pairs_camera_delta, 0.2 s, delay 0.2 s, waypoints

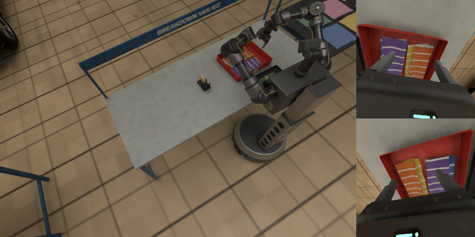R 710 -668 1637, -2 26 96, 49 84 -22, 100. L 477 -542 1597, -2 26 97, -49 -84 22, 100. Base. Camera 1407, -9 -45 -89

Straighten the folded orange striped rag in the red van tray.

R: position x=+30 y=+6 z=-49 rotation rx=+2.6 ry=-1.3 rz=+0.4 | L: position x=-6 y=+22 z=-53 rotation rx=+0.4 ry=-0.1 rz=+0.1 | base forward=+0 left=+0 turn_left=-0.1
